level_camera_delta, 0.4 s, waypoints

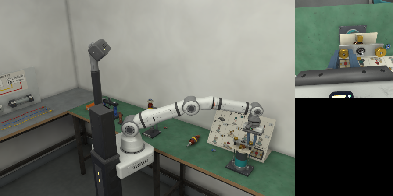R 613 884 1380, 0 100 0, -80 0 61, 24. Base. Camera 1899, -1 38 92, 100 3 0

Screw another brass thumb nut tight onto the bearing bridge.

R499500500500588501476 B499500500
